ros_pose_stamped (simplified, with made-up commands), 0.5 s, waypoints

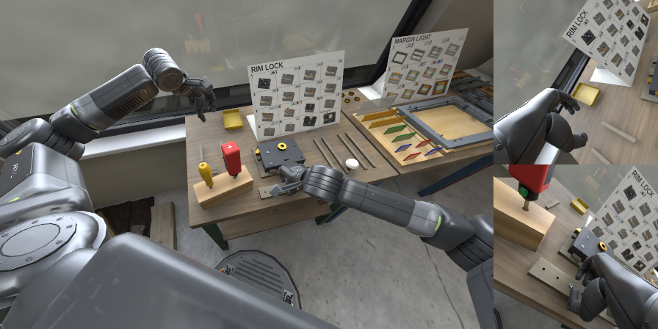R 402 14 30, 0 0 -100, 83 56 0, 8, tips 18 30 106, 18 63 108, 6 44 74, -10 40 66, -22 39 59. L 516 354 173, 0 0 -100, -100 -1 0, 46, tips 15 -17 124, 23 -77 125, 6 -77 126, -10 -40 66, -22 -39 59. Base. Head 21 51. Camera 97 29 557, 53 23 -81, 36 -93 -2
right_pose: {position: {x: 0.4017, y: 0.0136, z: 0.0298}, orientation: {x: -0.467, y: -0.884, z: 0.000, w: 0.002}}
right_gripper: {position: 0.0080}
right_thumb: {thumb_x: 0.0178, thumb_y: 0.0302, thumb_z: 0.1061}
right_index: {index_x: 0.0180, index_y: 0.0630, index_z: 0.1077}
right_middle: {middle_x: 0.0061, middle_y: 0.0435, middle_z: 0.0742}
right_ring: {ring_x: -0.0099, ring_y: 0.0400, ring_z: 0.0657}
right_little: {little_x: -0.0215, little_y: 0.0394, little_z: 0.0594}
left_pose: {position: {x: 0.5163, y: 0.3543, z: 0.1725}, orientation: {x: 0.709, y: -0.705, z: 0.001, w: 0.000}}
left_gripper: {position: 0.0455}
left_thumb: {thumb_x: 0.0147, thumb_y: -0.0166, thumb_z: 0.1243}
left_index: {index_x: 0.0235, index_y: -0.0769, index_z: 0.1253}
left_middle: {middle_x: 0.0063, middle_y: -0.0773, middle_z: 0.1257}
left_ring: {ring_x: -0.0099, ring_y: -0.0405, ring_z: 0.0662}
left_little: {little_x: -0.0217, little_y: -0.0393, little_z: 0.0592}
base: {forward: 0.0000, left: 0.0000, turn_left: 0.000}
head: {pan: 0.366, tilt: 0.886}

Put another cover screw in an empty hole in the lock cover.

right_pose: {position: {x: 0.4015, y: 0.0128, z: 0.0065}, orientation: {x: -0.468, y: -0.884, z: 0.000, w: 0.002}}
right_gripper: {position: 0.0082}
right_thumb: {thumb_x: 0.0178, thumb_y: 0.0300, thumb_z: 0.1061}
right_index: {index_x: 0.0180, index_y: 0.0631, index_z: 0.1077}
right_middle: {middle_x: 0.0060, middle_y: 0.0435, middle_z: 0.0740}
right_little: {little_x: -0.0212, little_y: 0.0388, little_z: 0.0587}
left_pose: {position: {x: 0.5163, y: 0.3544, z: 0.1725}, orientation: {x: 0.709, y: -0.705, z: 0.001, w: 0.000}}
left_gripper: {position: 0.0463}
left_thumb: {thumb_x: 0.0146, thumb_y: -0.0168, thumb_z: 0.1243}
left_index: {index_x: 0.0234, index_y: -0.0770, index_z: 0.1253}
left_middle: {middle_x: 0.0063, middle_y: -0.0772, middle_z: 0.1257}
left_ring: {ring_x: -0.0099, ring_y: -0.0405, ring_z: 0.0664}
left_little: {little_x: -0.0210, little_y: -0.0397, little_z: 0.0586}
base: {forward: 0.0000, left: 0.0002, turn_left: 0.000}
